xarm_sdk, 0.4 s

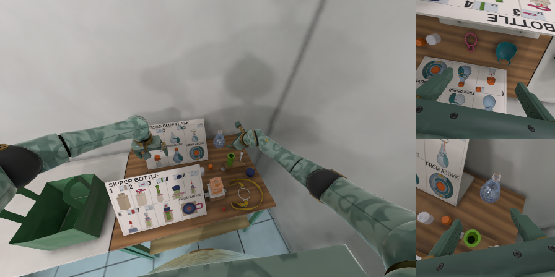R 639 -221 1049, 66 23 -71, 59 -74 32, 85. L 544 203 1096, 16 0 -99, -3 100 0, 110. Base. Camera 96 -10 1628, 70 -8 -71, -12 -99 0
right.set_servo_cartesian([639.1, -221.5, 1049.3, 155.7, -38.6, 54.6])
right.set_gripper_position(657)
left.set_servo_cartesian([544.2, 203.2, 1096.2, -179.9, 9.1, -178.0])
left.set_gripper_position(850)
base.move(0.0, 0.0, 0.0)

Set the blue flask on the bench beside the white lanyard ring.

right.set_servo_cartesian([688.3, -234.9, 1050.0, 178.4, -54.0, 19.8])
left.set_servo_cartesian([544.3, 203.2, 1096.0, -179.9, 9.1, -178.0])
